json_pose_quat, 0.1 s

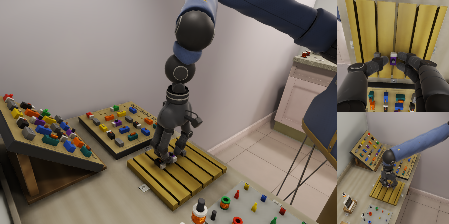R 671 117 830, 0 0 -100, 69 72 0, 21, tips 0 -23 176, 15 21 178, -15 21 178. Base. Camera 667 664 1261, 4 -88 -47, -99 -8 7
{"arm": {"position": [0.671, 0.117, 0.830], "rotation": [0.001, 0.372, 0.928, -0.002], "gripper": 0.021, "thumb": [0.000, -0.023, 0.176], "index": [0.015, 0.021, 0.178], "middle": [-0.015, 0.021, 0.178]}, "base": [0.000, 0.000, 0.000]}

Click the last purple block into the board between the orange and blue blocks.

{"arm": {"position": [0.670, 0.117, 0.828], "rotation": [0.001, 0.371, 0.929, -0.001], "thumb": [0.000, -0.022, 0.176]}}
